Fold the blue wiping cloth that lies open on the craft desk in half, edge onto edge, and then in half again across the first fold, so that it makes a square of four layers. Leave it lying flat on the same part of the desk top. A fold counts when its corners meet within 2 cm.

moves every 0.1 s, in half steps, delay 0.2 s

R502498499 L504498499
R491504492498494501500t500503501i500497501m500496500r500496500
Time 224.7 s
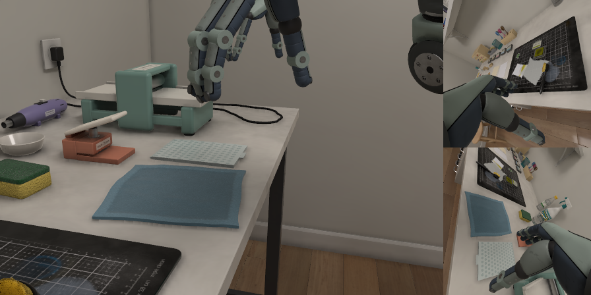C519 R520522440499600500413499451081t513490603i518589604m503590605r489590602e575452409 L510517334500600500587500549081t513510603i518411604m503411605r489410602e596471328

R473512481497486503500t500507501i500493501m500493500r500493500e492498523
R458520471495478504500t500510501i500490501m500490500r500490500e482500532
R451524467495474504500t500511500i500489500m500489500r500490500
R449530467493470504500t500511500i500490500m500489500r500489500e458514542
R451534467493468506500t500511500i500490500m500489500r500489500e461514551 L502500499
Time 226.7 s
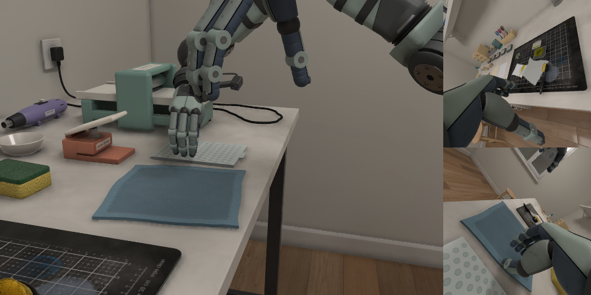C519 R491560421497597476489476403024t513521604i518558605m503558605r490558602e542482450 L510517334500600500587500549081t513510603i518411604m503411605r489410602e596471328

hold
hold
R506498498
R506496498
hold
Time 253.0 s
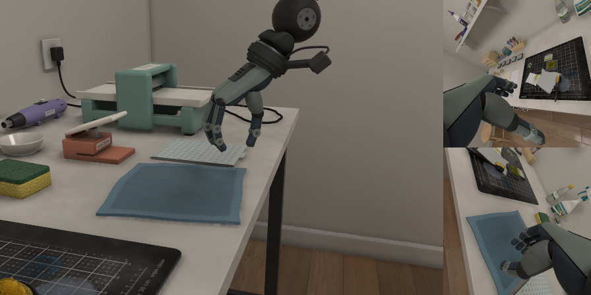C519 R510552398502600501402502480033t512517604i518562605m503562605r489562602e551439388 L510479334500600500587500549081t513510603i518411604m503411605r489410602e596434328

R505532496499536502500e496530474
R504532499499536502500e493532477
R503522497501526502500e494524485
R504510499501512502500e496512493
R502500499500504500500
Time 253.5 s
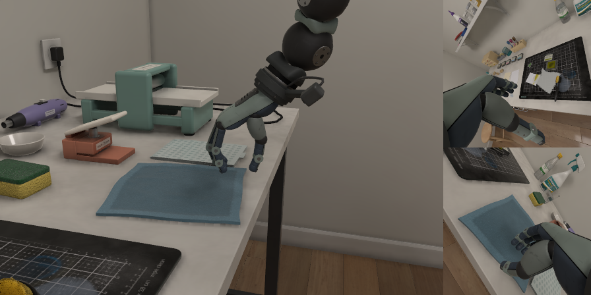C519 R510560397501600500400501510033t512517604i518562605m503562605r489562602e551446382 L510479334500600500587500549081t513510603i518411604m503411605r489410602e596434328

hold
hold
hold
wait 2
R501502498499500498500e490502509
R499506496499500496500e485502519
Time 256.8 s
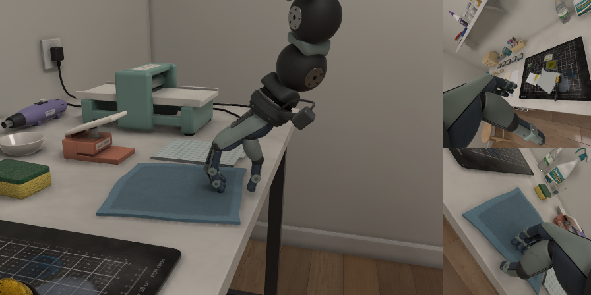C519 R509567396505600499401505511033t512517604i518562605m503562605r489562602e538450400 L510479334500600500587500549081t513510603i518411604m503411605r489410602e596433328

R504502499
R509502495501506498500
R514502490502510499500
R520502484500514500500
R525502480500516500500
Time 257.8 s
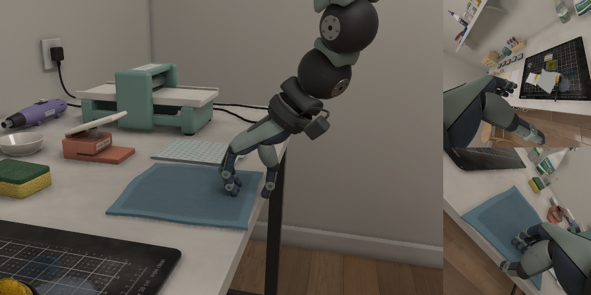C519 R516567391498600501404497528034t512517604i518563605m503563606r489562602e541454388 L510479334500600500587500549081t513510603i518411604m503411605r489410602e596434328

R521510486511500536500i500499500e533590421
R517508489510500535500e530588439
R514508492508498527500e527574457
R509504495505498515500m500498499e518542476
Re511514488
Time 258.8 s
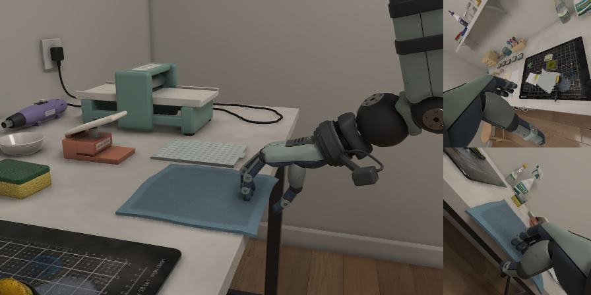C519 R519569388466594510410465527033t512517604i518562605m503562605r489562602e551476367 L510479334500600500587500549081t513510603i518411604m503411605r489410602e596434328

R499500502504498513500t501508499i500496499m500499500r500495500
R498500501503500512500t500502500i500498500m500498500r500498500
R498498501t500503500i500496500m500495500r500497500
R497498503t499502501r500496500
R495496504497500490500i500496500m500496500
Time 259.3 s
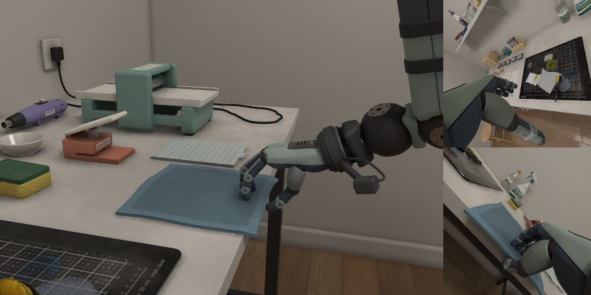C519 R518569389458590512414456525024t513521604i518558605m503559605r489558602e554482364 L510479334500600500587500549081t513510603i518411604m503411605r489410602e596434328

R495494504493500477500t500502500i500499500m500499500r500496500
R495492504490500467500t501509498i500494499m500497500r500496500
R495492504490500465500t502516495i500491498m500495499r500496500
R496494501491500469500t502516495i500491498
R500496500493500475500t501511496i500493498m500495499r500497500
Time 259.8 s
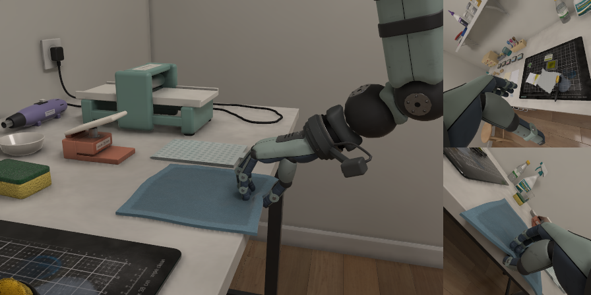C519 R517568389476597507407475527010t513530603i518551604m503554605r489551602e546468375 L510479334500600500587500549081t513510603i518411604m503411605r489410602e596434328

R502498499495500485500i500494498
Rt500506498m500497499r500497500
Rt500505498
Rt500503499i499496499m500499500
Rt499500501i499497500m500500501r500499500
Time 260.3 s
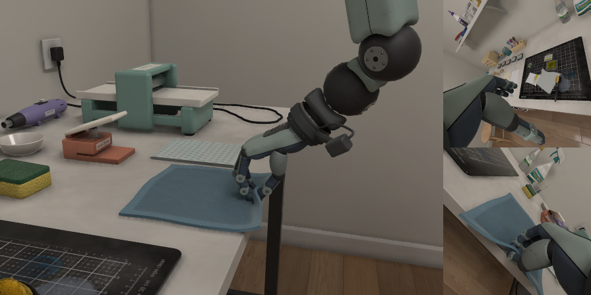C519 R517568389488599504405488528000t514536601i518549604m503549604r489547602e541461383 L510479334500600500587500549081t513510603i518411604m503411605r489410602e596434328

Rt499498501i500498500
Rt499497501i500499500r500499500
Rr500498500
Rt500497501
hold
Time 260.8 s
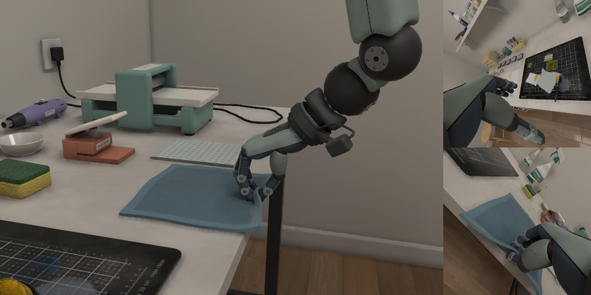C519 R517568389488599504405488528003t513533603i518548605m503549604r489545602e541461383 L510479334500600500587500549081t513510603i518411604m503411605r489410602e596434328

R502496501499500496500t500499501
R497482503495500485500t500504499i500497499m500499500
R489464505492500471500t500506498
R479454508489500464500
R477456507489500462500i500498500
R471464507489500462500
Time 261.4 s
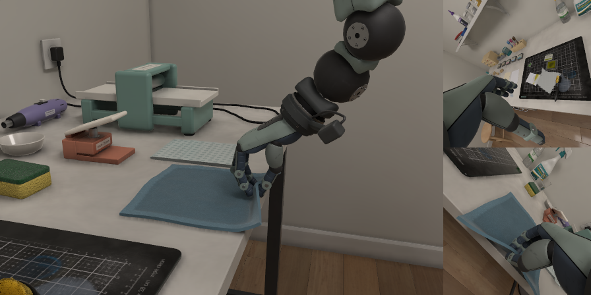C519 R516563390502600500404502528001t513534603i518547604m503548604r489545602e538449400 L510479333500600500587500549081t513510603i518411604m503411605r489410602e596433328

R465472508489500464500
R448484513490498465500i500497499m500499500r500499500
R430494518492498471500
R423510521497500490500
R425524522503500512500
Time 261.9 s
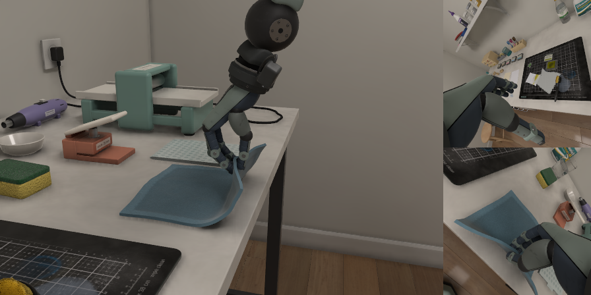C519 R506556392533594491410535525001t513534603i518547605m503548604r489544602e536445422 L510479334500600500587500549081t513510603i518411604m503411605r489410602e596433328

R429530521508500529500
R430528518510500535500e481542478
R440522516508500527500
R452514514506500519500
R473504508
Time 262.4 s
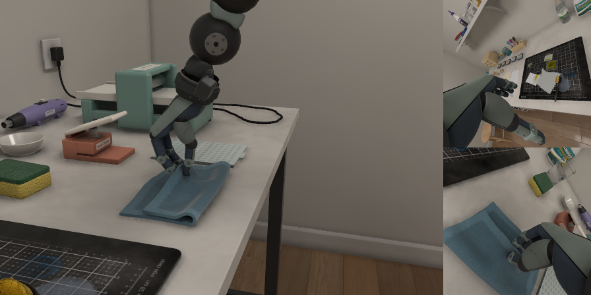C519 R485562397520598495406520527000t513534603i518547605m503547604r489544602e531454419 L510479334500600500587500549081t513510603i518411604m503411605r489410602e596434328

R492500502
hold
hold
hold
Rt500501500i499499500m500501500r500502500
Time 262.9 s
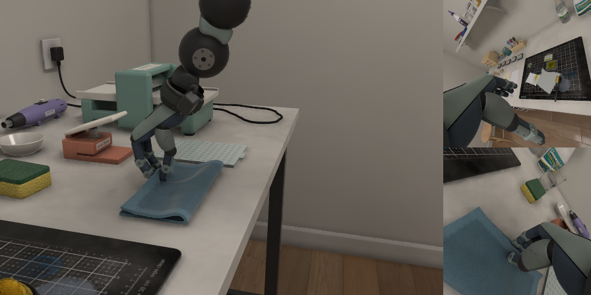C519 R480564399514599496405514527000t513534603i518547605m503547604r489544602e531456418 L510479334500600500587500549081t513510603i518411604m503411605r489410602e596433328

Rt500497501i500502500m500503500r500505500
Rt500493502i500504501m500504501r500508500
Ri500504501
Rt500495501
Ri500501500
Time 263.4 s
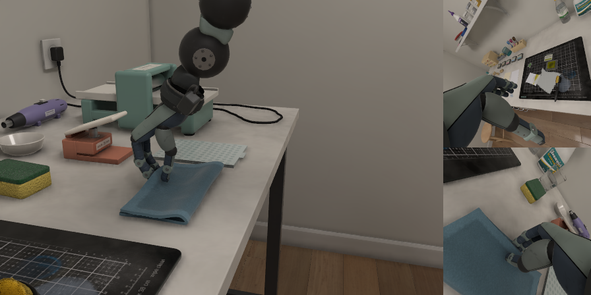C519 R480564398514599496405514527009t513529604i518550605m503551605r489550602e531456418 L510479334500600500587500549081t513510603i518411604m503411605r489410602e596434328

R500496500501500502500t500496500i500504500m500504500r500504500
R496494501501500504500t500499500i500501500m500501500r500501500
R490490503503500510500t500497500i500504500m500503500r500503500
R487486504504500513500t500499500i500501500m500501500r500501500
R485474505505500515500t500496500i500504500m500504500r500504500
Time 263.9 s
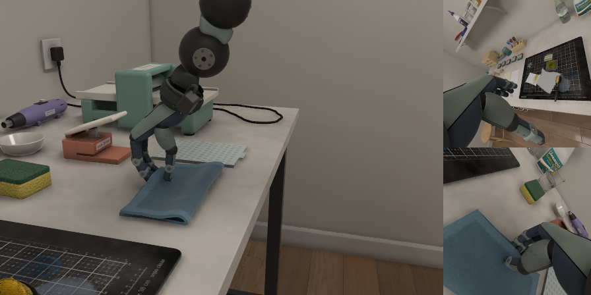C519 R478563399511599497404511527015t513525604i518553606m503553605r489554602e531456417 L510479334500600500587500549081t513510603i518411604m503411605r489410602e596434328

R487464504505498517500t500499500i500501500m500501500r500501500
R492466502503486512500t500496500i500503500m500504500r500504500
R500478500502474506500t500494500i500506500m500506500r500506500
R506486500499466502500t500490500i500509500m500509500r500509500
R508488500498464501500t500489500i500511500m500511500r500511500
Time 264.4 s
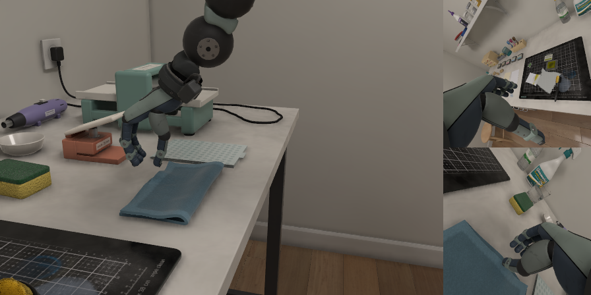C519 R475556400500600500402500518025t512521604i518558606m503558605r489559602e533451418 L510479334500600500587500549081t513510603i518411604m503411605r489410602e596434328

R510488499500464500500t500488500i500511500m500511500r500511500
R510488497500462500500t500488500i500511500m500511500r500511500
R512490497498462501500t500488500i500511500m500511500r500511500
R514492498498464501500t500488500i500511500m500511500r500511500
R516492497500464500500t500489500i500509500m500512500r500511499
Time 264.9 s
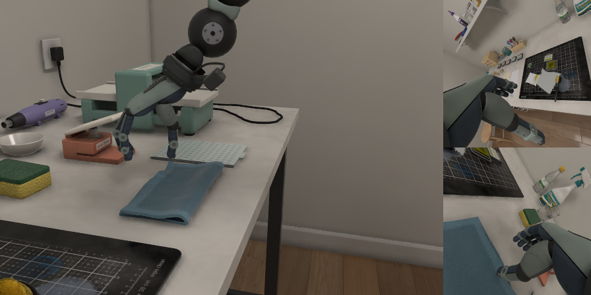C519 R477554399499600500401499485058t512504605i518575606m503575605r489575603e534448427 L510479334500600500587500549081t513510603i518411604m503411605r489410602e596434328

R515494495500464500500t500489499i500509499m500511500r500511499
R515496495498464501500i500507498
R516498497498464501500
R516498497500464500500
R516498497500464500500
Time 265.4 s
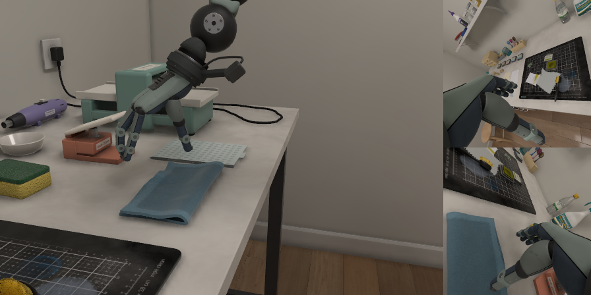C519 R480553399499600499411499454081t512490603i518586605m503589606r489590602e535447434 L510479334500600500587500549081t513510603i518411604m503411605r489410602e596434328

R516500497500464500500
R514502498500464500500
R514504498498464501500
R514506498498464501500
R513508496500464500500
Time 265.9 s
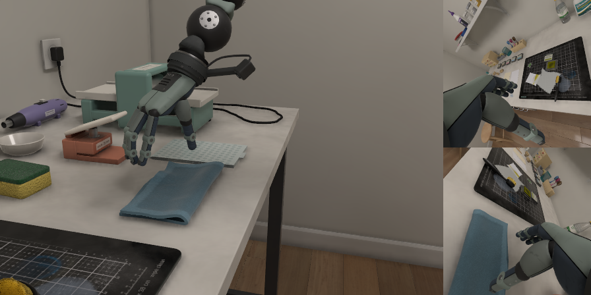C519 R483554398499600499431498428081t512489603i518586605m503589606r489590602e535449438 L510479334500600500587500549081t513510603i518411604m503411605r489410602e596434328

R512510497500464500500
R510512499500464500500
R508514500498466501500
R506516498498464501500
R506516498500466500500
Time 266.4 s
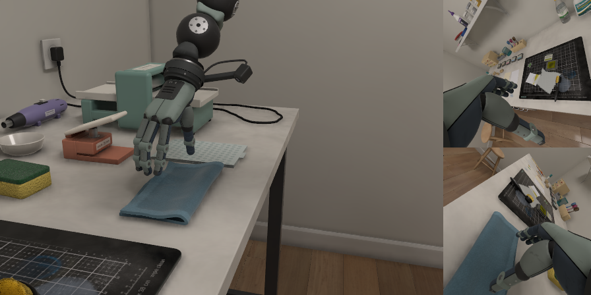C519 R485557398499600498457498410081t512489603i518586605m503589606r489590602e533454439 L510479334500600500587500549081t513510603i518411604m503411605r489410602e596434328

R506512500501476502500
hold
hold
hold
R502500499
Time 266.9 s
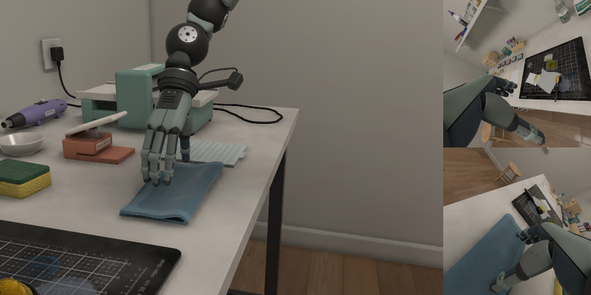C519 R486560398499600498473498404081t512489603i518586605m503589606r489590602e531458438 L510479334500600500587500549081t513510603i518411604m503411605r489410602e596433328

R502504499499502498500
R502508499
R502510499
R501510498
R502510499
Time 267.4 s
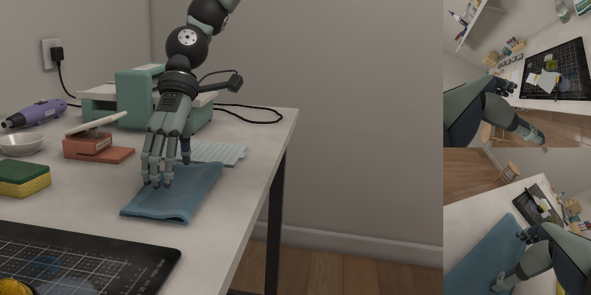C519 R486561398500600497472498404081t512489603i518586605m503589606r489590602e531460438 L510479334500600500587500549081t513510603i518411604m503411605r489410602e596434328

R504510499
R504510499
R504510499
R502510501
R502508499
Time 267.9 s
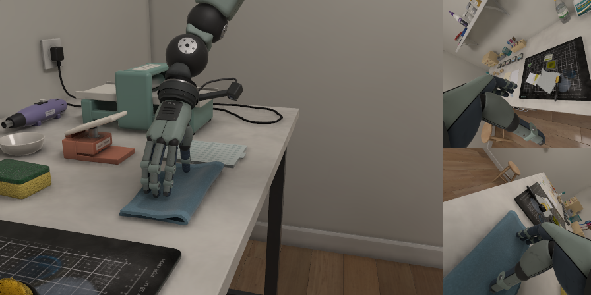C519 R486565398500600497473497404081t512489603i518586605m503589606r489590602e530462438 L510479334500600500587500549081t513510603i518411604m503411605r489410602e596434328

R502508499
R502510499t501500500
R502512501i500505498
R502496499m500501500
Ri500506498
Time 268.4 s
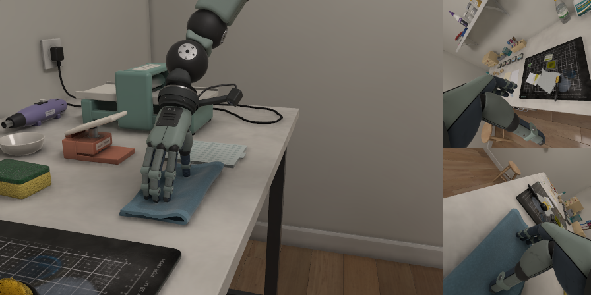C519 R486566398499600497473497404081t513488603i518586605m503589605r489590602e529464438 L510479334500600500587500549081t513510603i518411604m503411605r489410602e596433328

R502500499t500501501i500506498
Ri500503499
hold
hold
R508500500502516499500i500499501
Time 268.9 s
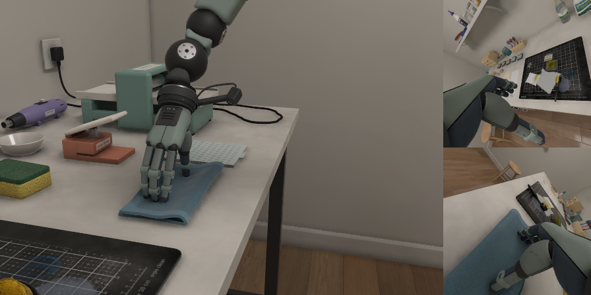C519 R486566398500600497473497404081t513490603i518591604m503590605r489590602e529464438 L510479334500600500587500549081t513510603i518411604m503411605r489410602e596434328

R512500497502530499500
R513500496500536500500
R512500497501534502500
R508500500500522500500m500499500
R504500501502510499500t501500500
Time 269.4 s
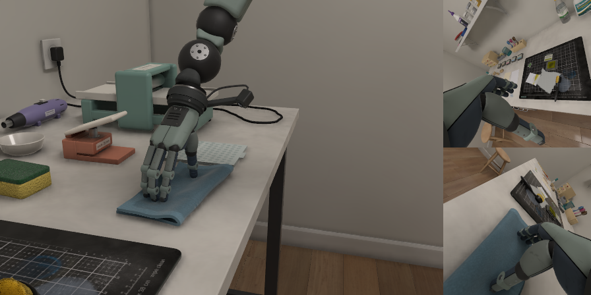C519 R488566397499600498452497412081t512490603i518590604m504590605r489590602e530460438 L510479334500600500587500549081t513510603i518411604m503411605r489410602e596434328

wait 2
R504500499500500500500t501500500m499499500
Rt502500500
Ri500499500
Rt502501500
hold
Rt501502500
